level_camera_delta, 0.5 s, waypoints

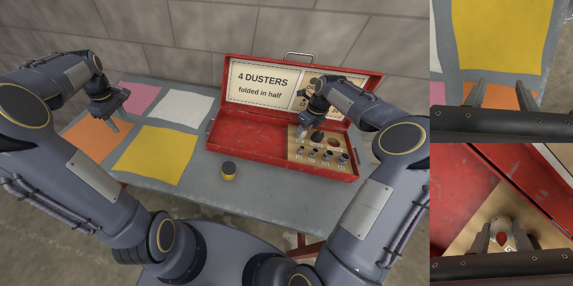R 370 536 472, 0 100 0, 87 0 49, 37. L -352 449 438, 0 100 0, -27 0 -96, 49. Base. Camera 591, 0 79 61, 100 0 0

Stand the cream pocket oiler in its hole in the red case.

R500504500500500500497 L500500500500500500500 B500500500
